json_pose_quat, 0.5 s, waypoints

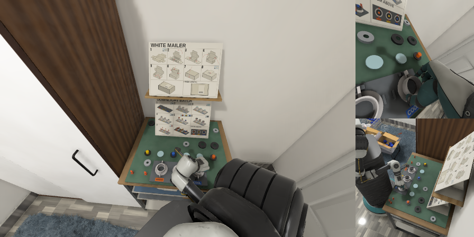R 205 -364 64, 0 0 -100, -14 -99 0, 29, tips 15 17 124, 15 77 125, 6 45 63, -11 43 56, -22 42 51. Base. Head -43 42. Camera 49 -60 754, 55 -51 -67, -68 -73 0
{"arm": {"position": [0.205, -0.364, 0.064], "rotation": [0.001, 0.998, -0.068, 0.001], "gripper": 0.029, "thumb": [0.015, 0.017, 0.124], "index": [0.015, 0.077, 0.125], "middle": [0.006, 0.045, 0.063], "ring": [-0.011, 0.043, 0.056], "little": [-0.022, 0.042, 0.051]}, "base": [0.000, 0.000, 0.000], "head": [-0.749, 0.732]}

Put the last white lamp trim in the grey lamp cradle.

{"arm": {"position": [0.206, -0.364, 0.060], "rotation": [-0.003, 0.998, -0.065, -0.001], "gripper": 0.014, "thumb": [0.017, 0.040, 0.119], "index": [0.017, 0.055, 0.120], "ring": [-0.010, 0.043, 0.056]}}
